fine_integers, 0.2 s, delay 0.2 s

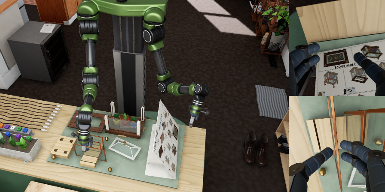R 719 -58 967, -13 1 -99, -99 1 13, 13, tips 0 -16 145, 12 14 146, -12 14 146. L 436 559 1038, 0 0 -100, 97 -24 0, 59, tips 0 39 145, 12 -38 147, -12 -38 147. Base. Camera 1564 462 2301, -71 -14 -69, -21 98 1
71860,-5754,96719,21437,-21635,-1509,1263,0,-1550,14543,1151,1423,14648,-1152,1423,14628,43552,55924,103840,-24747,-19351,-20,5938,0,3859,14535,1152,-3787,14683,-1151,-3791,14689,0,0,0

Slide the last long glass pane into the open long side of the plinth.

71877,-5833,95605,21439,-21645,-1378,1300,0,-1545,14514,1151,1459,14661,-1151,1459,14641,43569,55926,103826,-24743,-19349,-10,5991,0,3802,14538,1151,-3740,14687,-1151,-3783,14692,-8,-5,-2
